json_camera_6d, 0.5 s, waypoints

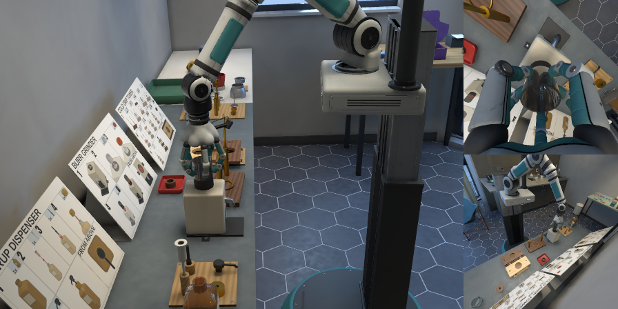R -86 41 1447, 4 90 43, -37 42 -83, 52, tips 0 -34 146, 32 -10 146, 20 27 146, -20 28 146, -32 -10 146. Base. Camera 864, -4 -90 -43
{"arm": {"position": [-0.086, 0.041, 1.447], "rotation": [0.928, 0.123, -0.351, -0.370, 0.415, -0.831], "gripper": 0.052, "thumb": [0.000, -0.034, 0.146], "index": [0.032, -0.010, 0.146], "middle": [0.020, 0.027, 0.146], "ring": [-0.020, 0.028, 0.146], "little": [-0.032, -0.010, 0.146]}, "base": [0.000, 0.000, 0.000]}

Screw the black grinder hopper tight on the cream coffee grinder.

{"arm": {"position": [-0.086, 0.040, 1.447], "rotation": [0.129, 0.419, -0.899, -0.991, 0.092, -0.100], "gripper": 0.037, "thumb": [0.000, -0.019, 0.140], "index": [0.011, -0.004, 0.137], "middle": [0.008, 0.010, 0.137], "ring": [-0.009, 0.010, 0.137], "little": [-0.012, -0.004, 0.137]}, "base": [0.000, 0.000, 0.000]}
